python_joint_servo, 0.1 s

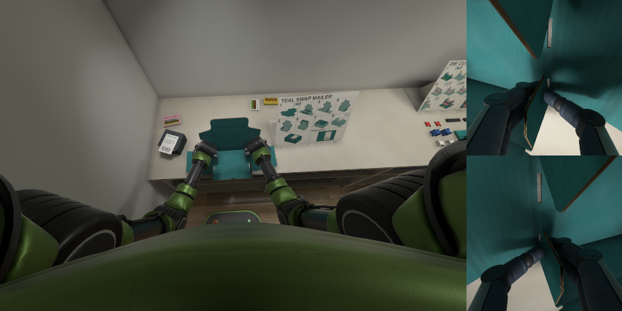R joints -15 0 78 -26 -69 -66, 498 -119 30, 26 33 -91, -11 94 31, 0, tips 0 -8 144, 12 7 147, -12 7 146. L joints -20 0 77 -27 -72 -59, 494 92 31, 28 -32 -91, 7 95 -31, 0, tips 0 7 145, 12 -9 147, -12 -8 147. Torso joints 797. Base. Camera 89 -4 978, 39 -2 -92, -6 -100 0
right.servo_j([-0.261, -0.002, 1.361, -0.454, -1.205, -1.147])
right.gripper.move(0.000)
right.move_thumb(0.000, -0.008, 0.144)
right.move_index(0.012, 0.007, 0.147)
right.move_middle(-0.012, 0.007, 0.146)
left.servo_j([-0.345, 0.009, 1.349, -0.471, -1.256, -1.023])
left.gripper.move(0.000)
left.move_thumb(0.000, 0.007, 0.145)
left.move_index(0.012, -0.009, 0.147)
left.move_middle(-0.012, -0.008, 0.147)
torso.move(0.797)
base.move(0.000, 0.000, 0.000)

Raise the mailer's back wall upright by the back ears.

right.servo_j([-0.260, 0.002, 1.351, -0.452, -1.205, -1.149])
right.move_thumb(0.000, 0.012, 0.133)
right.move_index(0.012, -0.014, 0.135)
right.move_middle(-0.012, -0.013, 0.136)
left.servo_j([-0.343, 0.012, 1.338, -0.467, -1.256, -1.026])
left.move_thumb(0.000, 0.009, 0.145)
left.move_index(0.012, -0.011, 0.147)
left.move_middle(-0.012, -0.009, 0.147)
